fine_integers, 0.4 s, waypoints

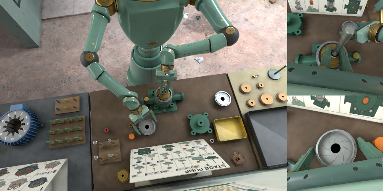R 687 -115 27, 61 34 -71, 50 -87 1, 110. L 533 3 150, 68 -18 -71, -25 -97 0, 19. Base. Camera 896 -145 1078, -36 3 -93, 14 99 -2
68732,-11528,2702,-26506,-7068,-10931,11000,53250,302,15033,27980,-3586,11506,1949,0,0,0

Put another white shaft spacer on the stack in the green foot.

68687,-11511,2232,-26511,-7074,-10928,11000,53212,321,14472,27955,-3603,11520,0,2,-12,0
